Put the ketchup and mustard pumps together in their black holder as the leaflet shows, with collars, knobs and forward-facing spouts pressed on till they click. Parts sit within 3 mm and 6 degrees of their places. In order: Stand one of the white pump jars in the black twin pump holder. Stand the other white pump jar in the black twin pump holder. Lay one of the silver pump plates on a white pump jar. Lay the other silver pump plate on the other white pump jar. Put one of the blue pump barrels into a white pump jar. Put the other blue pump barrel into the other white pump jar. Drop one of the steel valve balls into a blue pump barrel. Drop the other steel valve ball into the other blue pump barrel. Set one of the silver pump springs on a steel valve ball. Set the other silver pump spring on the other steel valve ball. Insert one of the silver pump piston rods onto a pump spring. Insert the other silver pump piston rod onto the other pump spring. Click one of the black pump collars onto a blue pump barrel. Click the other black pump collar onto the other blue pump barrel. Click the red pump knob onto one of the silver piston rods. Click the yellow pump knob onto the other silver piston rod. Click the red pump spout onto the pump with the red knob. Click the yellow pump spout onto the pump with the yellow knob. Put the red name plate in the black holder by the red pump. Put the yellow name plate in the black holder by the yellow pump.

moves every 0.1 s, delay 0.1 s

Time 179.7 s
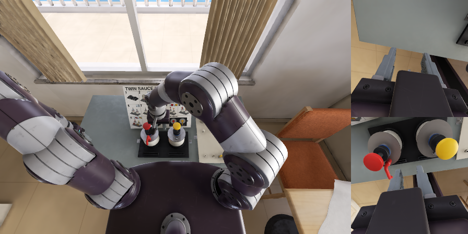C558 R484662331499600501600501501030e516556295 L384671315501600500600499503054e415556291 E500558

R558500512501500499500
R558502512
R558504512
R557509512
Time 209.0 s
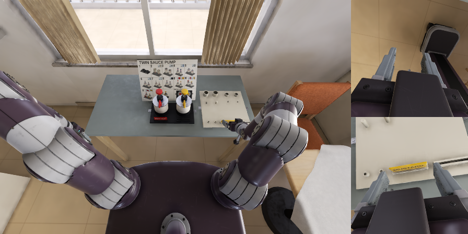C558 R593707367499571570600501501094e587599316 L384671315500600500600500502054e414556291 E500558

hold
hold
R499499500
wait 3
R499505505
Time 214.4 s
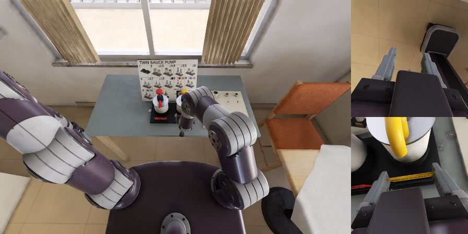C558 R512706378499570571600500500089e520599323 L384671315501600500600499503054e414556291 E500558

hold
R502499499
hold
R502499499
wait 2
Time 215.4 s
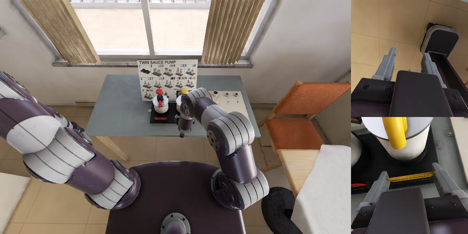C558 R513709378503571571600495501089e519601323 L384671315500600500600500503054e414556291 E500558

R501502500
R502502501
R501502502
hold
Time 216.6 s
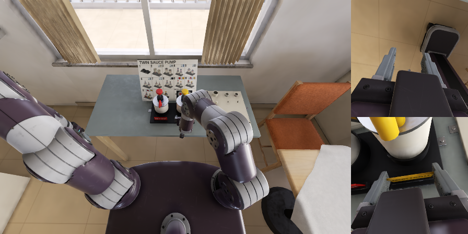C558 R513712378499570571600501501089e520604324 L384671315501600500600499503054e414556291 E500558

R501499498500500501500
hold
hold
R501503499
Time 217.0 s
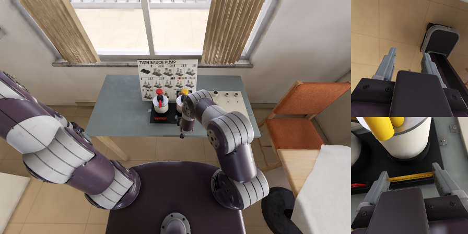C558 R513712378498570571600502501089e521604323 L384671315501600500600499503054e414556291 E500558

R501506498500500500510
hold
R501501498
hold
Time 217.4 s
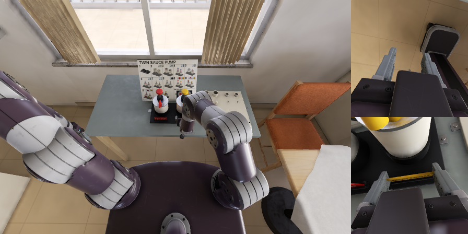C558 R513713378498570571600502501089e521606324 L384671315501600500600499503054e414556291 E500558

hold
hold
R501498498
R501493491
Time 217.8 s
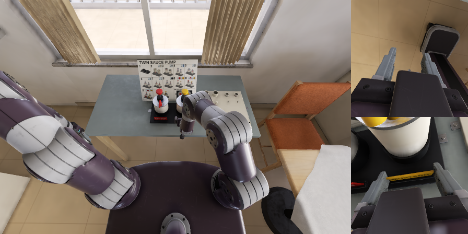C558 R513713378498570571600502501094e521606324 L384671315501600500600499503054e414556291 E500558

R501487482
R500480472500500499500
R500475465
R501472461500501498500
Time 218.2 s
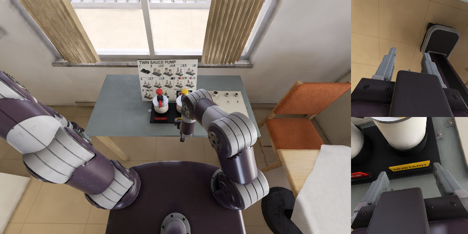C558 R513708369498570571600501501094e519601321 L384671315501600500600499502054e414556291 E500558

R501472461
R501476468
R501483478
R501491489
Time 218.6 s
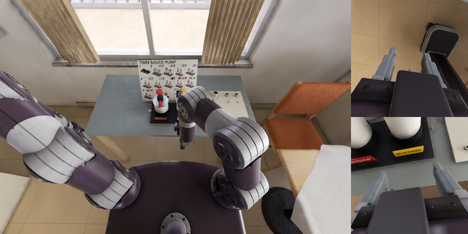C558 R513697355500570571600500500094e516589313 L384671315501600500600499502054e414556292 E500558

R501497496
hold
hold
hold
hold
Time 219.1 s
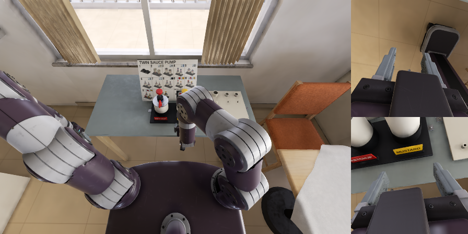C558 R513696353500571571600500500094e515587311 L384671315501600500600499502054e414556291 E500558

hold
R500499499
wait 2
R501499499
hold
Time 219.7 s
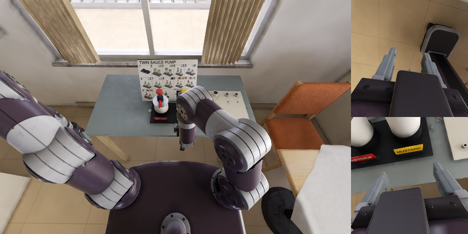C558 R513696353500571571600500500094e515587310 L384671315501600500600499502054e414556291 E500558

hold
hold
hold
hold
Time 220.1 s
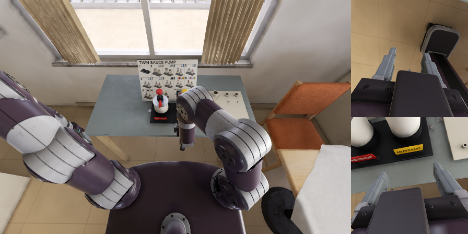C558 R513696353500571571600500500094e515587310 L384671315501600500600499502054e414556291 E500558

hold
hold
hold
hold
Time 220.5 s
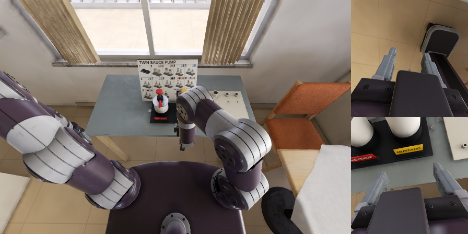C558 R513696353500571571600500500094e515587310 L384671315501600500600499502054e414556291 E500558

done
